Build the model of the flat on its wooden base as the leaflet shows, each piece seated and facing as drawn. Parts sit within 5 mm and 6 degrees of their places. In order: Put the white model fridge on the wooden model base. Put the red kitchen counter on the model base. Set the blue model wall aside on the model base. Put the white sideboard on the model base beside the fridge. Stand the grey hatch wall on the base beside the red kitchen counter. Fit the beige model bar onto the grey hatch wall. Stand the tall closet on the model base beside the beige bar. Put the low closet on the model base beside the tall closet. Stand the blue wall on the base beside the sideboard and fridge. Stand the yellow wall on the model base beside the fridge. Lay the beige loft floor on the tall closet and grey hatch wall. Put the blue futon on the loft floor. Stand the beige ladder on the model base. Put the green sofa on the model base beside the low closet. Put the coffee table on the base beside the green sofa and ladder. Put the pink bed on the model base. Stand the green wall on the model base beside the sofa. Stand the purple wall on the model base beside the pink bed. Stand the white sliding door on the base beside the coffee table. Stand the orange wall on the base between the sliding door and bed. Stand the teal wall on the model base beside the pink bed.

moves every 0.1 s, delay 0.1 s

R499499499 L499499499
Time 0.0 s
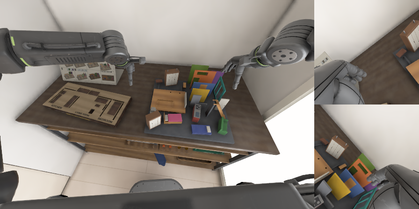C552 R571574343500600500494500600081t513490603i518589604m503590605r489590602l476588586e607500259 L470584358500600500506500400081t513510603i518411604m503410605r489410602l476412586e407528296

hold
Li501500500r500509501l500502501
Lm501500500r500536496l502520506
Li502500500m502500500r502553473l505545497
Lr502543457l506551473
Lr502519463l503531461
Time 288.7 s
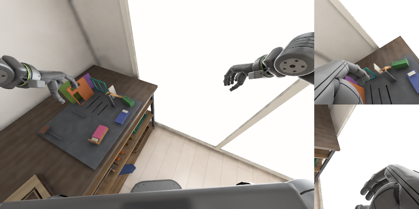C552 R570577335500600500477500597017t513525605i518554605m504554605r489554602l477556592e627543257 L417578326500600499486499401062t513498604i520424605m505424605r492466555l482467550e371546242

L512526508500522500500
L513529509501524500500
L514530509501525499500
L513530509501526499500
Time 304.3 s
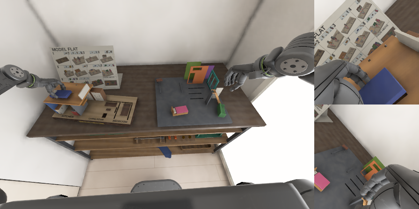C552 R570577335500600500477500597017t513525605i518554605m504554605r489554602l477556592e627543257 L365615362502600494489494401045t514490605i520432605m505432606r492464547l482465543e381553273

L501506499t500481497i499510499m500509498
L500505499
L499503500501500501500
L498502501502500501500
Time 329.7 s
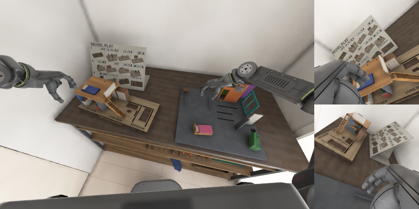C552 R570615357489599490413495548042t512512605i520566605m506567605r492534555l482533550e615558283 L416577325500600500489500401060t513497605i520425605m505425605r492467556l482467550e370546241

R569503500509479493500e498499504
R560503500508482493500
R549502500506485494500
R532501500504490495500
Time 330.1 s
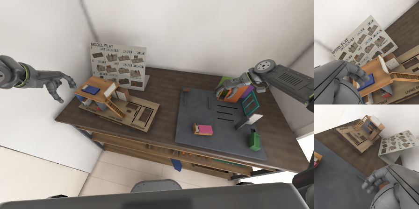C552 R591617358496600498404497528042t512512605i520566605m506567605r492534555l482533550e616558282 L416577325499600500489500401060t513497605i520425605m505425605r492467556l482467550e370546241

hold
hold
hold
hold
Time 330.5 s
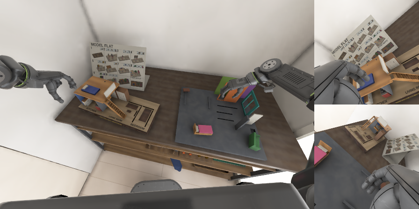C552 R597617358499600500402499522042t512512605i520566605m506567605r492534555l482533550e615558284 L416577325499600500489500401060t513497605i520425605m505425605r492467556l482467550e370546241

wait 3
R499500499
hold
hold
R499499499 B498500495
B491502482
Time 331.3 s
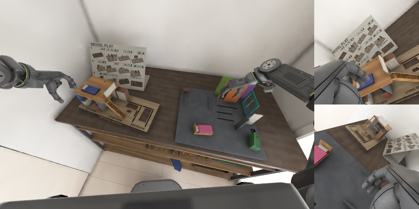C552 R597617358500600500402500522042t512512605i520566605m506567605r492534555l482533550e615558284 L416577325499600500489500401060t513497605i520425605m505425605r492467556l482467550e370546241

B482504464
B475505449
B471506440
B469507437
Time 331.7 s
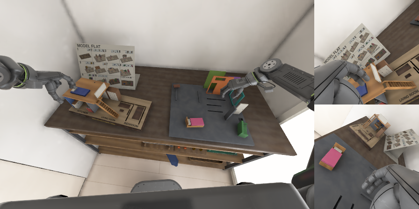C552 R597617357500600500402500522042t512512605i520566605m506567605r492534555l482533550e614558287 L417577324500600500489500401060t513497605i520425605m505425605r492467556l482467550e370546239

B472506442
B478504454
B486503472
hold
